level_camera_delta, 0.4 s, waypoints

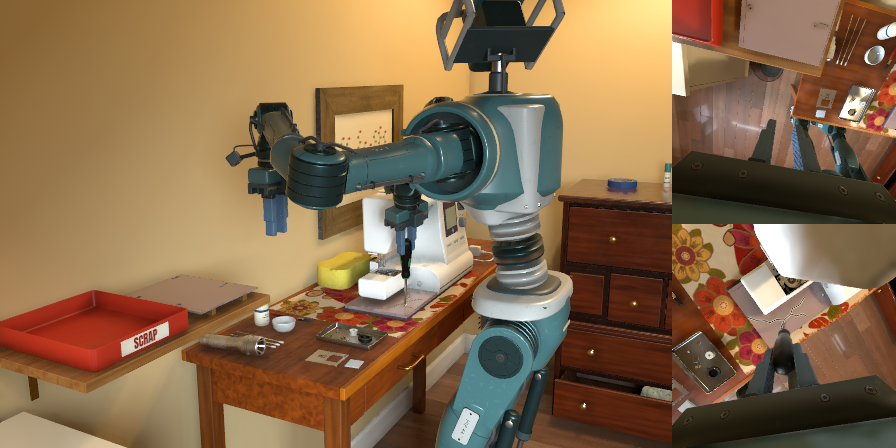R 173 431 1707, 2 96 26, 77 -18 61, 25. L -120 284 1293, 0 100 0, 51 0 86, 23. Base. Camera 1382, 0 21 98, 100 2 0

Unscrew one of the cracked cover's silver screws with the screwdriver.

R500500500502599527475 L500500500
